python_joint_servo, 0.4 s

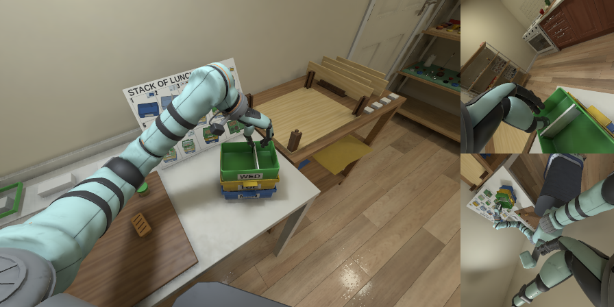R joints 141 135 -75 81 -60 152 -66, 139 -453 630, 38 83 41, -28 53 -80, 81, tips 13 -10 103, 18 89 104, 3 90 105. L joints 56 32 -23 104 101 -106 21, 497 61 205, 4 -4 -100, -36 93 -5, 14, tips 13 -26 105, 20 -53 106, 6 -53 106. Torso joints 247. Base. Head 16 42. Camera 135 21 570, 63 21 -75, 28 -96 -4
right.servo_j([2.463, 2.358, -1.314, 1.410, -1.048, 2.648, -1.151])
right.gripper.move(0.081)
right.move_thumb(0.013, -0.010, 0.103)
right.move_index(0.018, 0.089, 0.104)
right.move_middle(0.003, 0.090, 0.105)
left.servo_j([0.969, 0.553, -0.399, 1.810, 1.766, -1.853, 0.361])
left.gripper.move(0.014)
left.move_thumb(0.013, -0.026, 0.105)
left.move_index(0.020, -0.053, 0.106)
left.move_middle(0.006, -0.053, 0.106)
torso.move(0.247)
base.move(0.000, 0.000, 0.000)
head.move(0.281, 0.727)

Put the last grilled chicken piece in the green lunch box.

right.servo_j([2.463, 2.358, -1.314, 1.411, -1.047, 2.647, -1.150])
left.servo_j([0.969, 0.553, -0.398, 1.809, 1.766, -1.852, 0.360])
left.gripper.move(0.015)
left.move_middle(0.006, -0.052, 0.106)
base.move(-0.001, -0.001, 0.033)
